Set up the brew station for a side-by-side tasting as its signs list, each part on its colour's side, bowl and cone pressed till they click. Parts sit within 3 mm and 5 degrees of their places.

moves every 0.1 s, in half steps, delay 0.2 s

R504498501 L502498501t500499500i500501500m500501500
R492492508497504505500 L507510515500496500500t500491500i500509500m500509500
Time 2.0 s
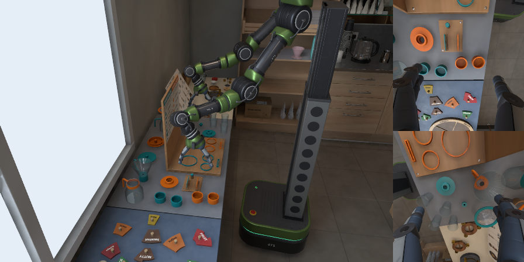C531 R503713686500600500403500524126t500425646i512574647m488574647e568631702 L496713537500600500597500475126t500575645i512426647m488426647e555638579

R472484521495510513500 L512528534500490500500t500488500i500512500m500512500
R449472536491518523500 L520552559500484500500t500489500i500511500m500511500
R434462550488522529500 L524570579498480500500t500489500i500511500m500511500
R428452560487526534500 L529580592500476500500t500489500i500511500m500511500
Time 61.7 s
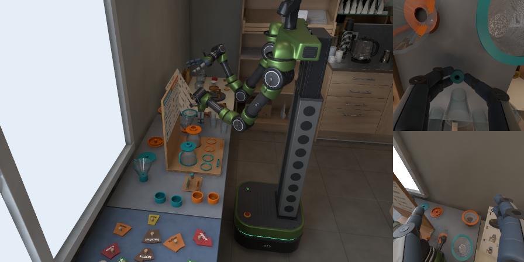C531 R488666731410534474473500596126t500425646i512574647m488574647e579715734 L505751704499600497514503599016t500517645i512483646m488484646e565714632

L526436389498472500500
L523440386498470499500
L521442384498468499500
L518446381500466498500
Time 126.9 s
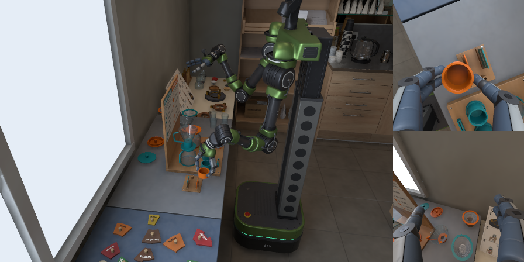C531 R488666730410534474473500596126t500425646i512574647m488574647e579715734 L507738554485596478418500558048t500532645i512467647m488467647e592725597

L528498631502506500500
L526500630502508500500
L524500630502510500500
L522500630502510500500
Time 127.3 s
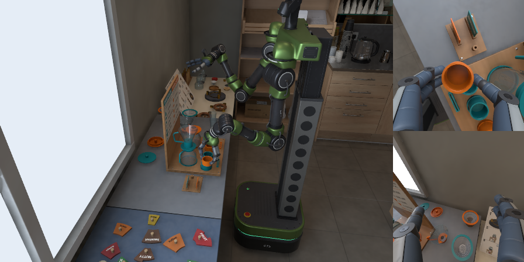C531 R488666730410534474473500596126t500425646i512574647m488574647e578715734 L512737578484596478420501560048t500532645i512467647m488467647e605725604

L522500630502510500500
L520500631500512502500
L520502631502514501500
L518502631502516501500
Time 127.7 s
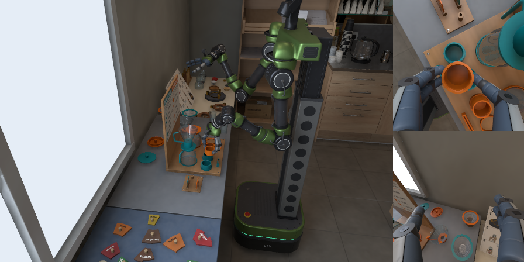C531 R488666730410534474473500596126t500425646i512574647m488574647e578715734 L516737602483596479424501565048t500532645i512467647m488467647e614724602

L516504632502518500500
L514504632502520500500
L512510633502522500500
L509518627502530500500
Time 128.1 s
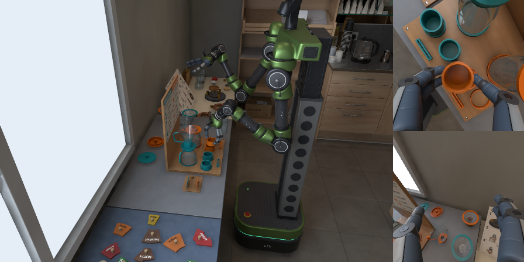C531 R488666730410534474473500596126t500425646i512574647m488574647e578715734 L519738626481596481431500572048t500532645i512467647m488467647e614724596

L507532618502534500500
L503546583502536500500
L501554549502530500500
L500540518502520500500
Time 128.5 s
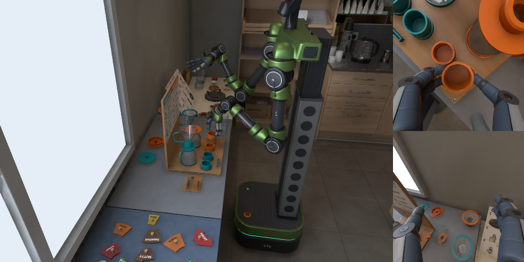C531 R488666730410534474473500596126t500425646i512574647m488574647e578715734 L520742649478596485445501584048t500532645i512467647m488467647e606725596

L499520506
L500504500
hold
hold
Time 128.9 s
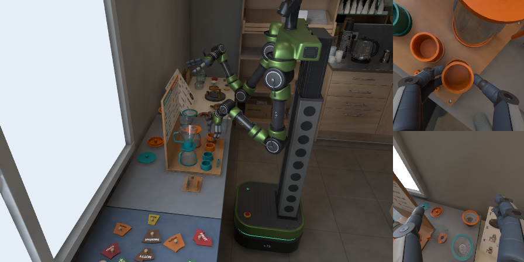C531 R488666730410534474473500596126t500425646i512574647m488574647e578715734 L520749653477596488455500589048t500532645i512467647m488467647e606725595

L500506498
L500512498498500499500
L500518498
L500518500
L500518500
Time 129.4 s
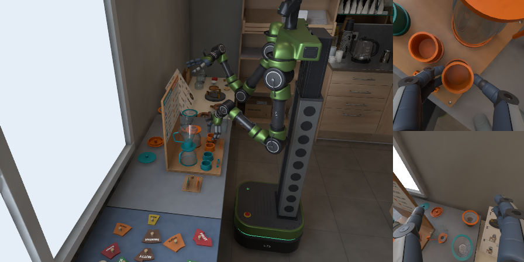C531 R488666730410534474473500596126t500425646i512574647m488574647e578715734 L520750653477597488455501589048t500532645i512467647m488467647e606725595

L502516500
L502510500
hold
hold
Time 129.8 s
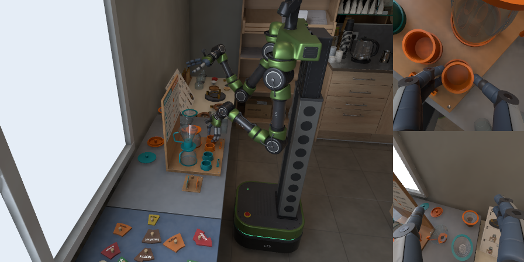C531 R488666730410534474473500596126t500425646i512574647m488574647e578715734 L520753653477597487455501589048t500532645i512467647m488467647e606725595

Lt500490497i500509498m500509498
Lt500497500i500503500m500503500
Lt500501500i500499500m500499500
Lt500502500i500498500m500498500
Lt500503500i500497500m500497500
Lt500504500i500496500m500496500
L501500498t500509500i500492500m500492500
Li500494500m500494500
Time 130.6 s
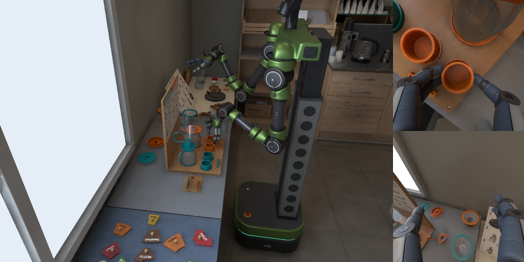C531 R488666730410534474473500596126t500425646i512574647m488574647e578715734 L520754653477597487455501589053t500535645i512465647m488465647e607725595

Lt500505500
hold
hold
hold
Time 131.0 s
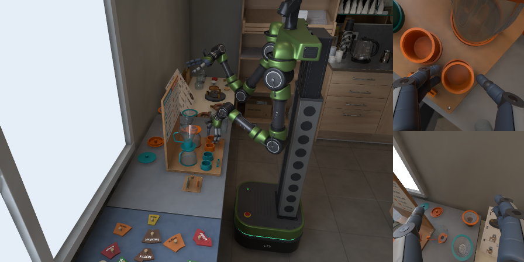C531 R488666730410534474473500596126t500425646i512574647m488574647e578715734 L520754653477597487455501589067t500543645i512458647m488458647e607725595

L504478501
L509456502501498498500
L512442491504494491500
L515444474509488484500t500496500i500504500m500504500
L516456437512482479500t500488500i500512500m500512500
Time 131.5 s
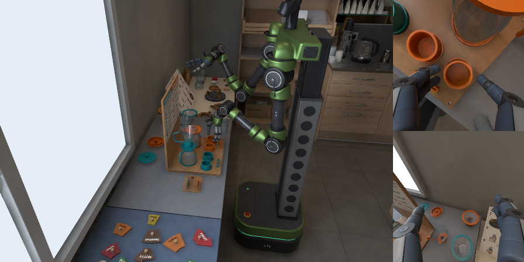C531 R488666730410534474473500596126t500425646i512574647m488574647e578715734 L521749653478597487455501589067t500543645i512458647m488458647e606725595

L517470404513478478500t500488500
L513482380512478481500t500488500i500512500m500512500
L508490373511478485500t500488500i500513500m500513500
L501498372508476490500t500498499i500503499m500502499
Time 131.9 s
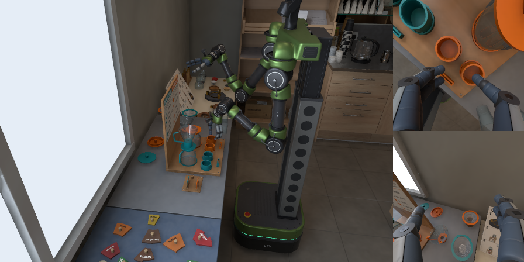C531 R488666730410534474473500596126t500425646i512574647m488574647e578715734 L523742641492599493445501584047t500533646i512468647m488468647e607725597

L495502374504476493500t500494498i500506498m500505498
L491502373503474495500t500497500i500502500m500502500
L485502374500474498500t500494499i500506499m500506499
L477502374498472500500t500491498i500508499m500508499
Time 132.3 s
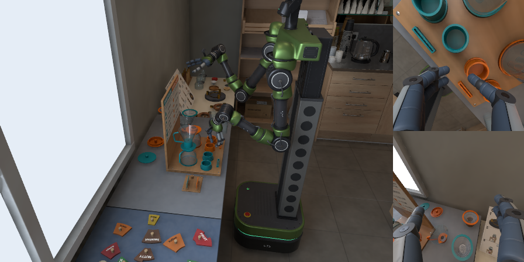C531 R488666730410534474473500596126t500425646i512574647m488574647e579715734 L523741619499600498434501575032t500525644i512476646m488475646e612724599

L471500375496470501500t500500501i500500501m500500501
L461498378495466503500t500498500i500502500m500502500
L454498381491466504500t500502502i500499501m500500501
L445496385489464507500t500497499i500504499m500503499
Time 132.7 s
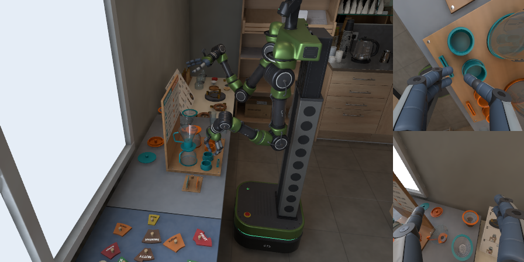C531 R488666730410534474473500596126t500425646i512574647m488574647e578715734 L519742596499600498421501562022t500519644i512481646m488480646e609725603

L436494392487462507500t500501501i500499500m500500501
L425492398485460507500i500499500
L416492404485460506500
L410496412487462505500
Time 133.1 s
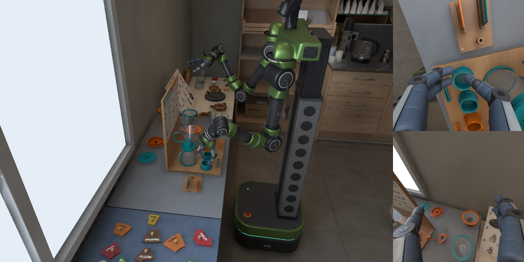C531 R488666730410534474473500596126t500425646i512574647m488574647e578715734 L509741576497600493409501542020t500519645i512482646m488481646e599725601

L407500419491464504500
L417506427499474502500
L433510440504482501500
L460508462
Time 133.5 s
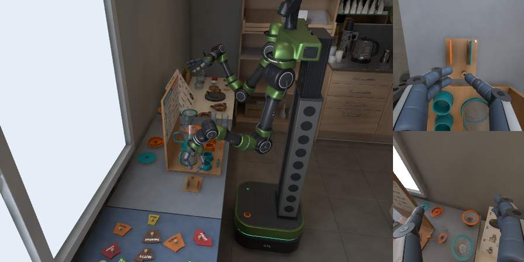C531 R488666730410534474473500596126t500425646i512574647m488574647e578715734 L493741560498599486402501520023t500520646i512481646m488480647e584724595

L484504483
L497500497
L500498500500500500500
hold
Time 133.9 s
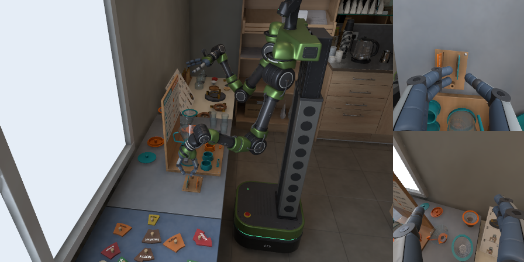C531 R488666730410534474473500596126t500425646i512574647m488574647e579715734 L486742554499599488401500514023t500520646i512481646m488480647e575722591

hold
L500514500499500494500t500496500i500503500m500505499
L500530498497498486500t500495500i500504500m500506499
L499546496496498484500i500504500
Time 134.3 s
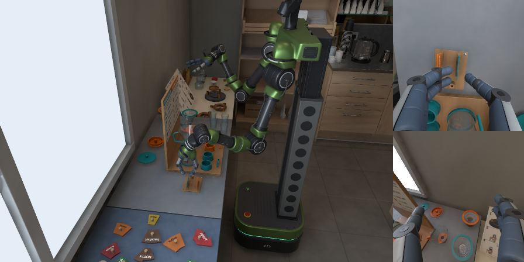C531 R488666730410534474473500596126t500425646i512574647m488574647e579715734 L485742554499599488401501514022t500520646i512481646m488480647e575722591

L499554496499498486500i500501500m500502500
L501554496t500494498i500504499m500504499
L501544496499500496500t500497499i500501500m500501500
L503528497t500501500i500501500
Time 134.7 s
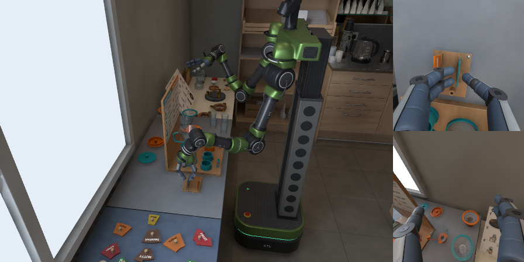C531 R488666730410534474473500596126t500425646i512574647m488574647e579715734 L485751553508599487401510513013t500515646i512484646m488486646e573721590

Lt500503501m500499501
hold
Lt500497500i500503500m500503500
Lt500496500i500504500m500505500
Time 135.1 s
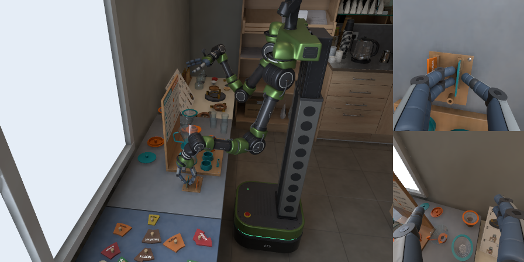C531 R488666730410534474473500596126t500425646i512574647m488574647e579715734 L485756553509599486402511513012t500515645i512485646m488486647e574722591

Lt500495500m500505500
Lt500496500i500504500m500505500
Lt500496500i500504500m500505500
Lt500495500i500504500m500505499
Lt500501500i500504500m500501499
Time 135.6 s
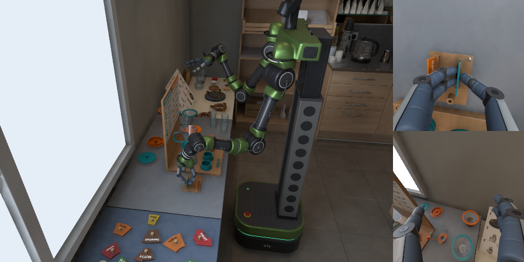C531 R488666730410534474473500596126t500425646i512574647m488574647e579715734 L485756553509599486401511513003t500510645i512489646m488491647e574722591

Lt500499499i500501500m500503499
Lt500494497i500503498m500506497
Lt500488495i500506497m500509496
Lt500486493i500508496m500511495
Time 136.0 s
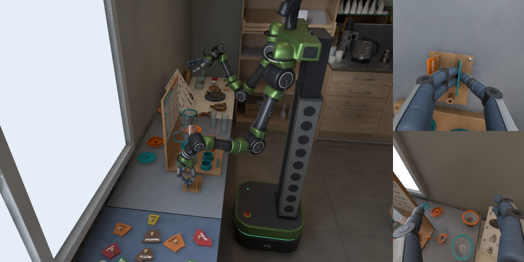C531 R488666730410534474473500596126t500425646i512574647m488574647e579715734 L485756553509599486401511513001t500510646i512492647m488492647e574722591

Lt500487494
hold
Lt500489495i500509496
hold
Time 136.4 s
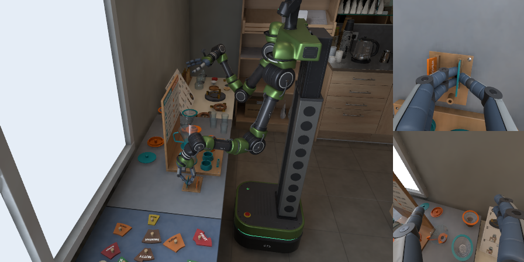C531 R488666730410534474473500596126t500425646i512574647m488574647e579715734 L485756553509599486401511513000t500507645i512492646m488493647e574722591

hold
L503474505
L510450516
L528434543
L550432566500498500500
L572434574
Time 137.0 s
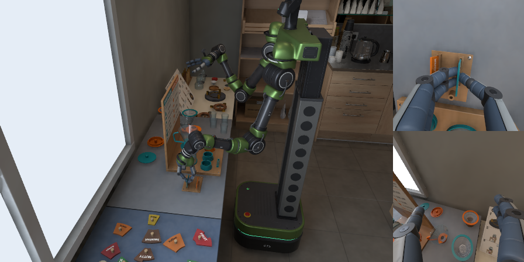C531 R488666730410534474473500596126t500425646i512574647m488574647e579715734 L486752554509599486401511513000t500508645i512492646m488493647e574722591

L590440568
L601460565
L607480565
L604500577
